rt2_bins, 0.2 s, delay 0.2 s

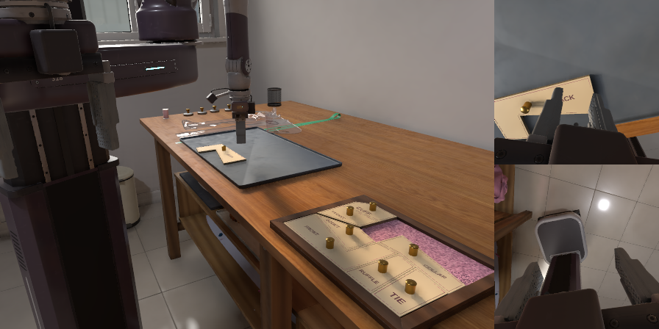R 302 -173 277, 0 0 -100, 0 -100 0, 94. L -32 513 77, 0 0 -100, 63 -77 -1, 35. Base. Camera 671 -324 380, -59 73 -34, 78 62 -3

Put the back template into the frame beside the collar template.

0 128 128 128 128 128 128 0 102 133 123 128 128 151 159 128 128 128
